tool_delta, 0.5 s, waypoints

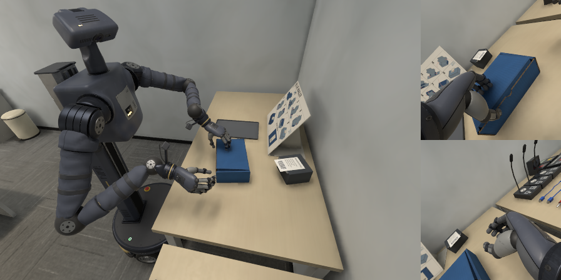R -31 554 484, 82 37 42, 46 0 -89, 21, tips 15 29 124, 21 65 125, 4 65 125, -12 65 121, -28 67 109. L 11 626 737, 14 99 -6, -89 15 43, 58, tips 15 -12 125, 21 -86 126, 4 -84 125, -12 -78 121, -27 -81 109. Base. Camera 721, -4 62 79, 100 6 0

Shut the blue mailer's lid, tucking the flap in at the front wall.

R500500500500500500499t500501500i500500500m500500500r500500500 L502505508487500500496t500500500i500504500m500505499r500500500l500500500 B500500500
